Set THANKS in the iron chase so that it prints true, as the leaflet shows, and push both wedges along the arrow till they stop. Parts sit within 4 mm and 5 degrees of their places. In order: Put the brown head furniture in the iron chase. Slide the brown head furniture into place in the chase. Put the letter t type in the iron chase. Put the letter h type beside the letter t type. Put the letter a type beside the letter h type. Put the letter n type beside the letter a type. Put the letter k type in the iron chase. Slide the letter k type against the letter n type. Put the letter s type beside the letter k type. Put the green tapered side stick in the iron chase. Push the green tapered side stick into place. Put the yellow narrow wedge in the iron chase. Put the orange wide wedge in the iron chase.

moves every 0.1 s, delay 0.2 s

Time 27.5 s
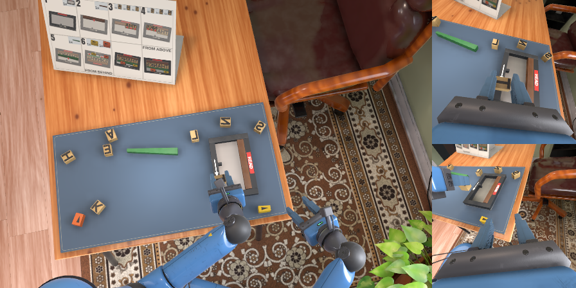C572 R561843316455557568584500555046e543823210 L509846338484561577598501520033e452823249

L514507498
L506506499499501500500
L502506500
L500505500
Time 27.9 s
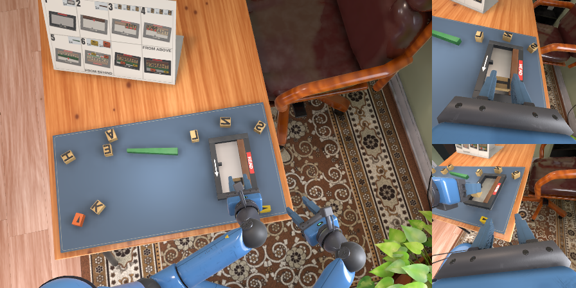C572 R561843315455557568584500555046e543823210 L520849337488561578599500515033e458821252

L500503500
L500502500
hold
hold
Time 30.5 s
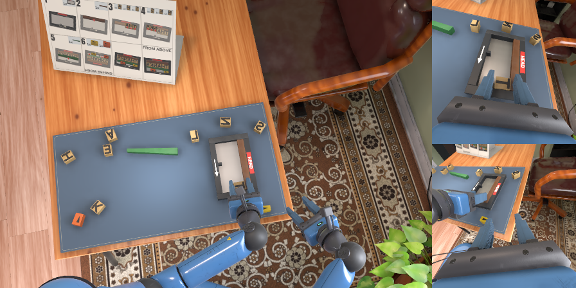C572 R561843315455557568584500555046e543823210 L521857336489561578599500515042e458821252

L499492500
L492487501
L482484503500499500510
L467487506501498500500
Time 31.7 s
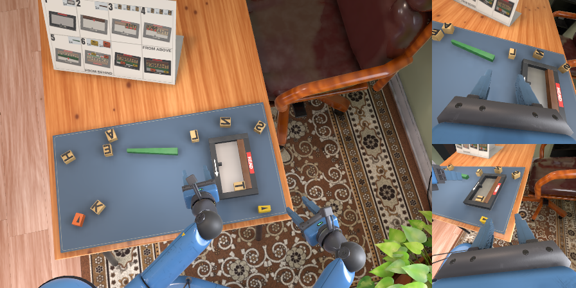C572 R561843315455557568583500555046e543823210 L485847343481559578597499524052e440823241

L448499509502493501500
L448500509502493501500
L447500509501493500500
L447501509501493501500
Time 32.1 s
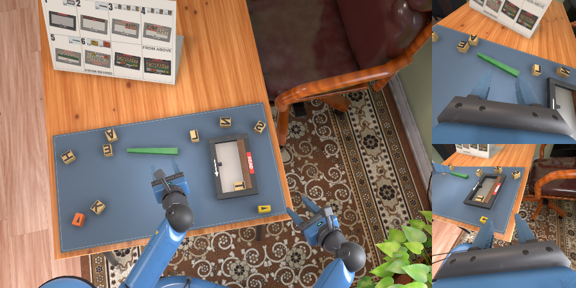C572 R561843315455557568583500555046e543823210 L461846347473558577594500533052e436823234

L447501510502493501500
L447502510502494501500
L447503509501494501500
L448503509501494501500
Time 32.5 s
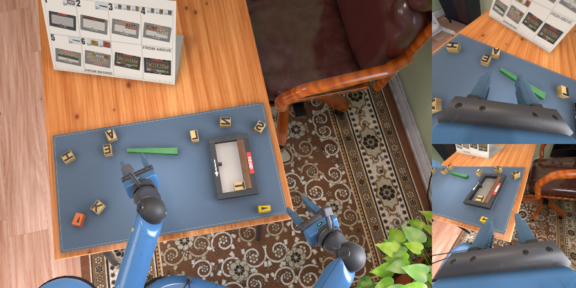C572 R561843315455557568583500555046e543823210 L438845351465556575591500542052e438823230

L448503510501495501500
L448505510501495501500
L448505510501496501500
L450506509501497501500
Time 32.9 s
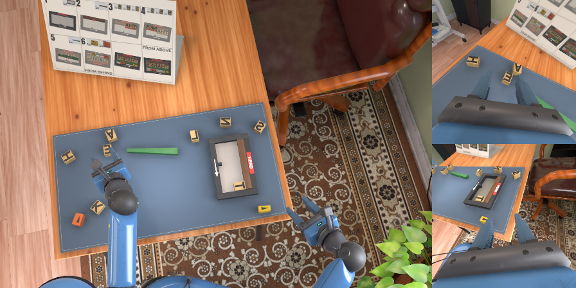C572 R561843315455557568584500555046e543823210 L418846355459555573587500549052e441823233

L454506509501497501500
L464507507
L474507505501499500500
L485506503
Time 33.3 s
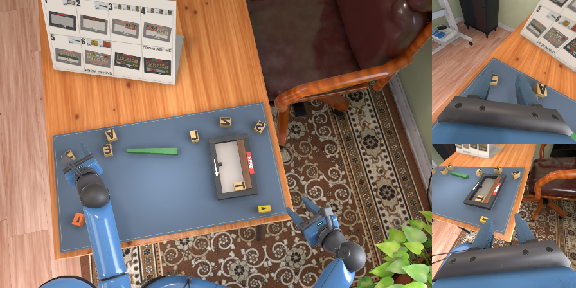C572 R561843316455557568583500555046e543823210 L395848359455553572585500553052e441823241

L493506502500499500500
L498506501
L499505501
hold
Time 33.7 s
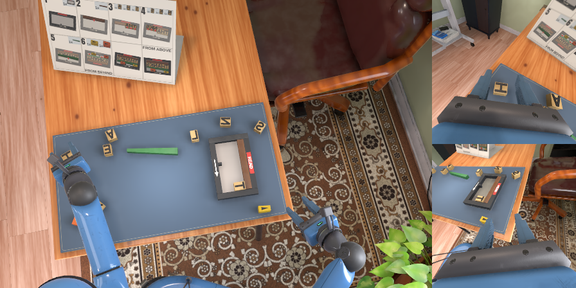C572 R561843315455557568584500555046e543823210 L385851361454553571584499555052e440823244

L500502500
hold
hold
L500506500
L501512500499500501500
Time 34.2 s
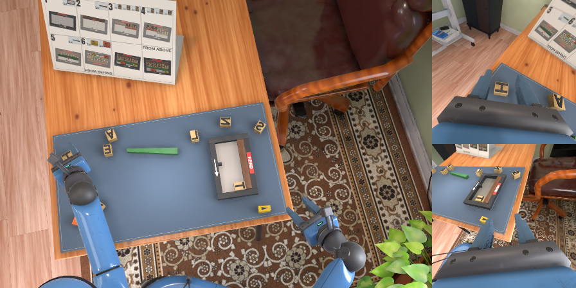C572 R561843316455557568584500555046e543823210 L385852361454553571584499555052e440823244

L500516500
L500516500
L500511500
L500505500
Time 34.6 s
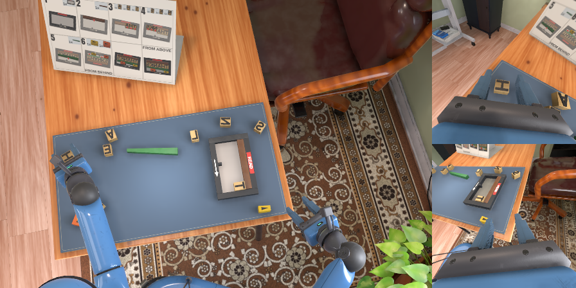C572 R561843315455557568584500555046e543823210 L385856361453553571584501555052e440823244

L500502500
hold
L500502500500500500478
hold
L500501500
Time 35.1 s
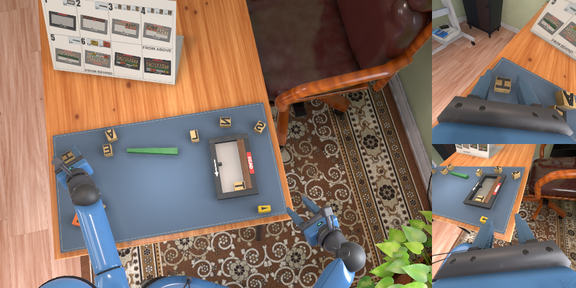C572 R561843315455557568584500555046e543823210 L385859361453553571584501555052e440823245

hold
hold
hold
hold
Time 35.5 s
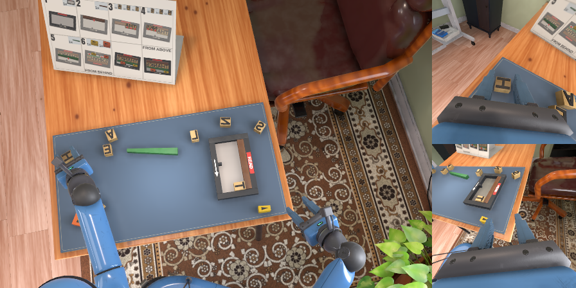C572 R561843315455557568584500555046e543823210 L385859361453553571584501555034e440823245

hold
L500501500500500500496
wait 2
L500497500
L501491500
L505484499
L512480498
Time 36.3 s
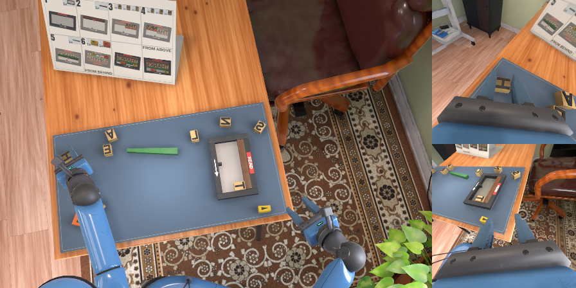C572 R561843316455557568584500555046e543823210 L385858361453553571584501555033e440823245

L528482497500502500500
L543488495500503500500
L550492494500503500500
L552494494500504500500
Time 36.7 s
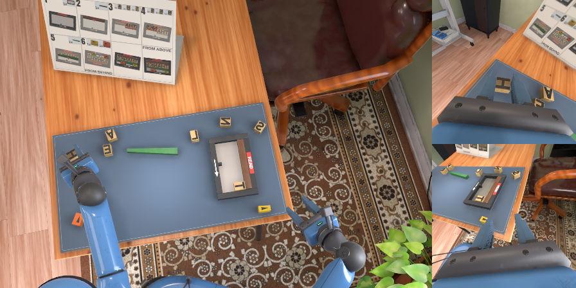C572 R561843316455557568584500555046e543823210 L392850360454553571584501554033e441823242

L552495494501505499500
L552497494501505499500
L552498494500506500500
L553498495500506500500
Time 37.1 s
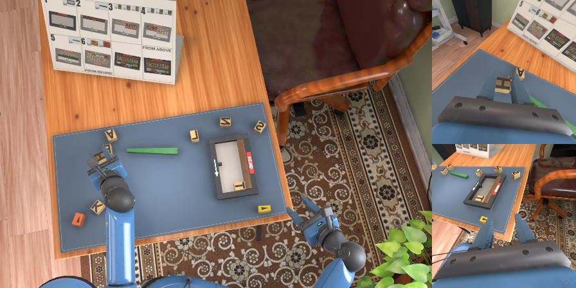C572 R561843316455557568584500555046e543823210 L417846357459553574587500548033e441823234

L553499494500506500500
L553500494500507500500
L554501494500507499500
L554501494499507499500
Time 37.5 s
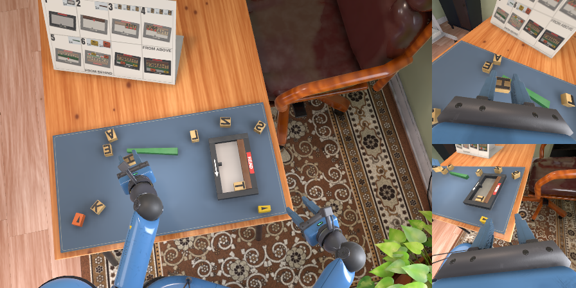C572 R561843316455557568584500555046e543823210 L440845354465552578591501541033e438823232

L553502494499507500500
L553502495500507500500
L554502495500506499500
L554502494500506499500
